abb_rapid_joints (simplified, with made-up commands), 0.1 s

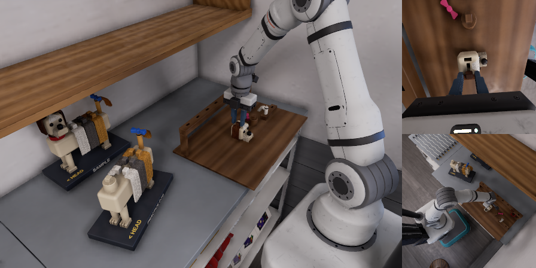R joints 19 28 111 0 40 61, 527 -160 87, 0 0 -100, -99 -16 0, 25. Torso joints 484. Base. Camera -21 564 699, 58 -56 -60, -71 -71 -2
MoveAbsJ [19.1,28.4,111.1,0.4,40.4,61.2], v10, fine, tool0;
g_MoveTo 24.8;
Set_torso [483.6];
Set_base [0.0,0.0,0.0];

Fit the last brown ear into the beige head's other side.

MoveAbsJ [19.9,27.9,108.5,0.4,43.5,60.5], v150, fine, tool0;
